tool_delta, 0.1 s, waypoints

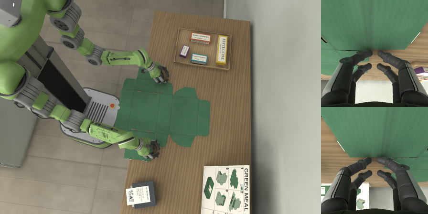R -13 1265 197, 54 84 -7, 13 0 99, 11, tips 18 -14 147, 18 14 146, -18 14 147, -18 -14 147. L 43 1265 645, 54 84 -6, 12 0 99, 11, tips 18 14 147, 18 -12 146, -18 -14 146, -18 14 146. Base. Camera 2089, 1 94 34, 100 -1 0

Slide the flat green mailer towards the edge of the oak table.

R493501480501501500501t500500500i500501501m500500500r500500500 L480501491505507491504t501500500i500495502m500500500r500500500 B500500500
